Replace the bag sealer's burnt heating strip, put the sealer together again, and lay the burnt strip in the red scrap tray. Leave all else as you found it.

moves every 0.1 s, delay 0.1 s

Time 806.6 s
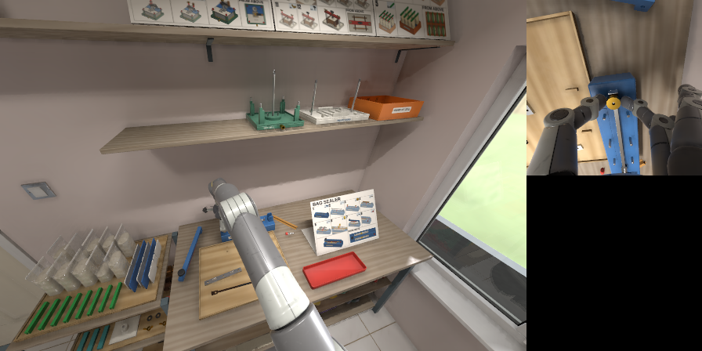C532 R443699429500600500480500598023t500475675i530611668m500521677r470611668e482592346

R501500500500450500500t500500501i500508494m500500501r500509493
R501500500500466500500i500514489m500499500r500513489
Rt500508498i500508493m500488496r500508494
R500500500500515500500t500515495i500500499m500477491r500496503
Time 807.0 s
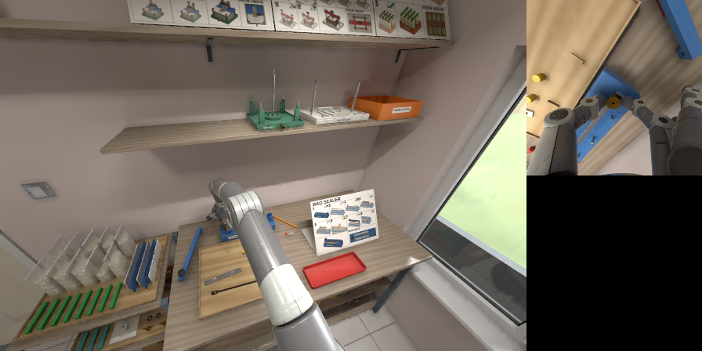C532 R444699429500600500422500562023t500474676i530617663m500521678r470618663e486592348

R500500500500538500500t500516494i500492506m500476490
R500499500500534500500i500492506m500478491r500492506
R500499500500514500500t500513495i500492505m500481492r500492505
Rt500512496i500492505m500483493r500492505
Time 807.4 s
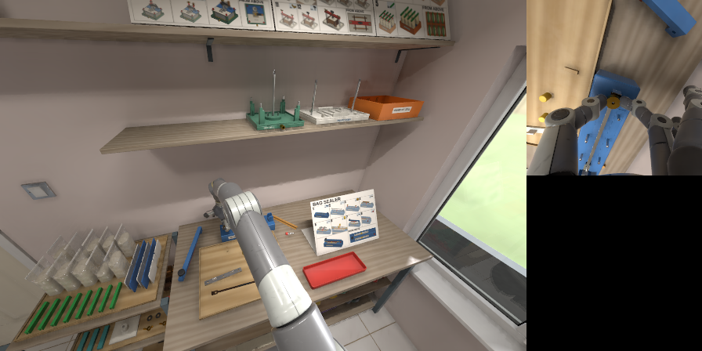C532 R444699429500600500450500586018t500476675i530614665m500518677r470614665e484592347

R500499500500500500500t500511496i500492505m500484494r500492505
Rt500510497i500492505m500485495r500492505
R500499500500516500500i500492505r500492505
R500499500500537500500i500491504m500486495r500493504
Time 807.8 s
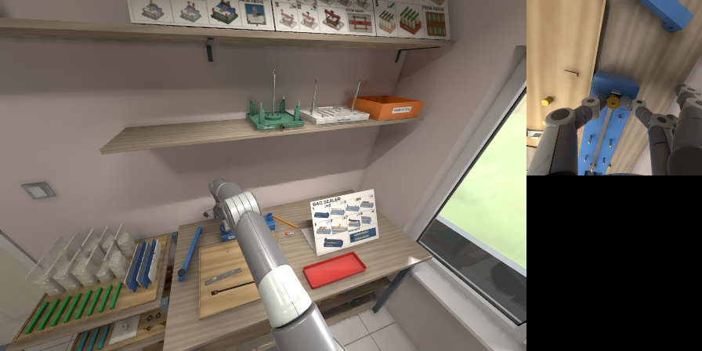C532 R444699429500600500452500588019t500476675i530605671m500518677r470605671e484592347

R500500500500548500500t500509497i500493504
R500500499500551500500i500495502m500488495
R500499499500539500500t500504499i500500501m500494498r500500499
R499500499500517500500t500499500i500503498m500499500r500502499
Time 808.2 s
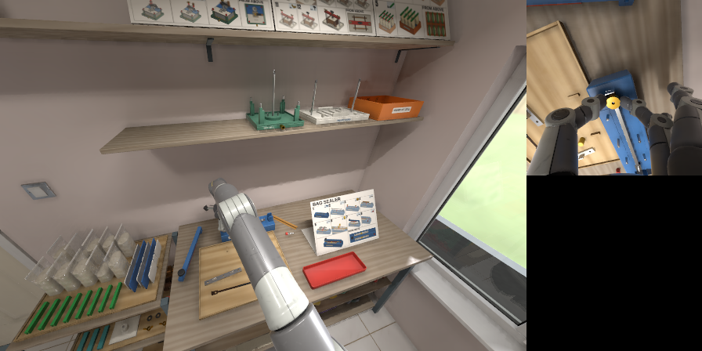C532 R444699429500600500518500598019t500476675i530596676m500518677r470598675e480593345

R499500500500491500500t500498500m500501500r500502499
R499500500500466500500t500497500m500502500
R500500500500452500500
R501499500500448500500t500500499
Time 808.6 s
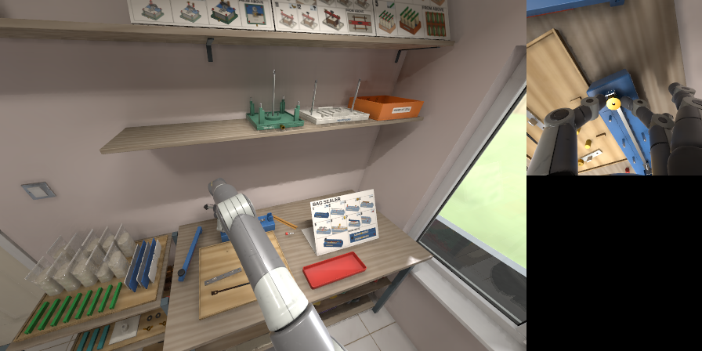C532 R443699429500600500508500600023t500474676i530599674m500521678r470600674e480593345

R501499500500448500500t500501500i500502499m500501500r500502499
R501500500500449500500i500510495m500502500r500509495
R501500500500458500500t500504500i500525483m500498500r500525483
R500500500500479500500t500499500m500499500
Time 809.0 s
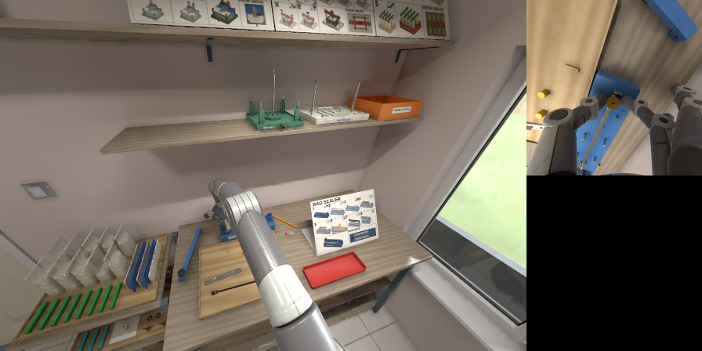C532 R444699429500600501434500575025t500474675i530602673m500522678r470603673e485592347

R500500500500504499500t500505498i500512491m500490497r500511491
R499500500500529500500t500510496i500497503m500482493r500499501
R499500500500546500500t500516495i500493506m500476490r500494505
R500500500500552500500i500492506m500480491r500493505e487502494
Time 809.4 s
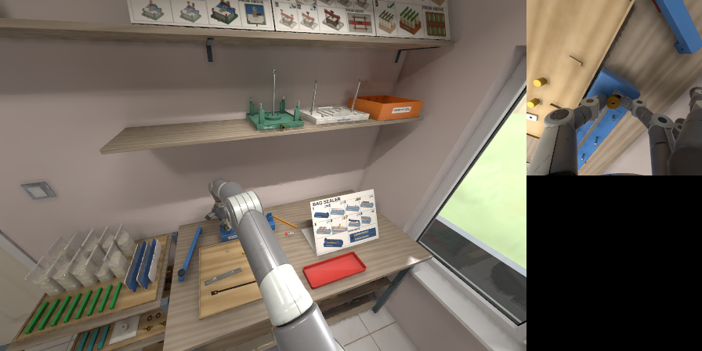C532 R444699429500600501435500576019t500476675i530621660m500518677r470619662e485592347

R500500499500552500500t500514496i500492506m500480492r500493505
R500500499500551500500t500512496i500492505m500482493r500494504
R500500500500546501500t500508497i500496503m500487495
R499500500500526500500t500502499i500502499m500496498r500501499
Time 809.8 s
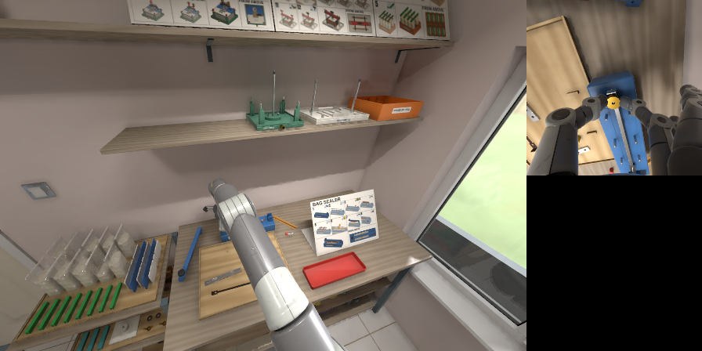C532 R444699429501600500510500599017t500477675i530611668m500518677r470611668e480593345

R499500500500501500500t500499500i500505496m500501500r500503498
R499500500500475500500t500498500i500504497m500501500
R500500500500455500500t500498500
R501500500500449500500
